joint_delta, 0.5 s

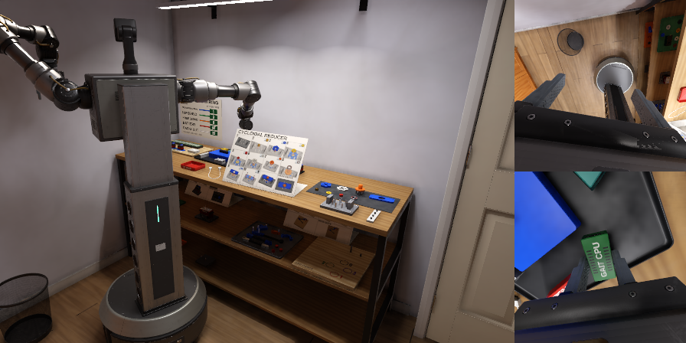R joints 81 97 -120 85 -51 4 -98, 219 -720 30, 0 0 -100, -5 -100 0, 38. L joints 151 39 -123 125 -73 42 169, 396 285 437, 0 0 -100, 0 -100 0, 110. Torso joints 786. Base. Camera -1528 410 639, 77 -54 -32, -57 -82 2

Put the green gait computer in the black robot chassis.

R521539571528409482495488 L501501500502500500500500 B500500500
